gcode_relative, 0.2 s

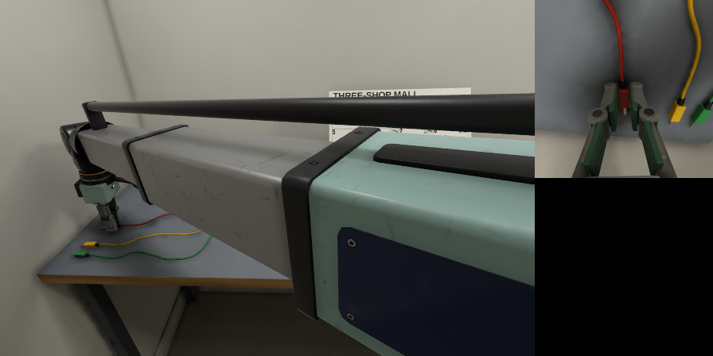R 766 -533 17, 8 2 -100, -18 98 0, 11. Base. Camera 333 -55 421, 6 -87 -49, -100 -5 -3

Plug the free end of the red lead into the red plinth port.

G91 G1 X0.0 Y0.0 Z0.0 A0.0 B0.0 C0.0 S0.0
